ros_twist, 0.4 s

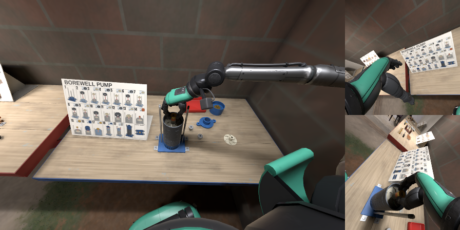R 426 -156 967, 8 -1 -100, 49 87 3, 16, tips 15 30 124, 23 60 124, 6 63 125, -10 43 56, -22 42 50. L 425 247 1210, 0 0 -100, -100 0 0, 96, tips 15 12 123, 21 -106 124, 4 -106 125, -13 -107 122, -28 -104 102. Base. Head -20 40. Camera 128 -29 1307, 64 -26 -72, -34 -94 4

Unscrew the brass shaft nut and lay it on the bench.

right_twist: {linear: {x: 0.001, y: -0.003, z: 0.001}, angular: {x: 0.01, y: -0.02, z: 1.77}}
right_gripper: {position: 0.001}
right_thumb: {thumb_x: 0.000, thumb_y: 0.000, thumb_z: 0.000}
right_index: {index_x: 0.000, index_y: 0.000, index_z: 0.000}
right_middle: {middle_x: 0.000, middle_y: 0.000, middle_z: 0.000}
right_ring: {ring_x: 0.000, ring_y: 0.000, ring_z: 0.000}
right_little: {little_x: 0.000, little_y: 0.000, little_z: 0.000}
left_twist: {linear: {x: 0.000, y: 0.000, z: 0.000}, angular: {x: 0.00, y: 0.00, z: 0.00}}
left_gripper: {position: 0.096}
left_thumb: {thumb_x: 0.000, thumb_y: 0.000, thumb_z: 0.000}
left_index: {index_x: 0.000, index_y: 0.000, index_z: 0.000}
left_middle: {middle_x: 0.000, middle_y: 0.000, middle_z: 0.000}
left_ring: {ring_x: 0.000, ring_y: 0.000, ring_z: 0.000}
left_little: {little_x: 0.000, little_y: 0.000, little_z: 0.000}
cmd_vel: {linear: {x: 0.000, y: 0.000}, angular: {z: 0.000}}
head: {pan: 0.00, tilt: 0.00}
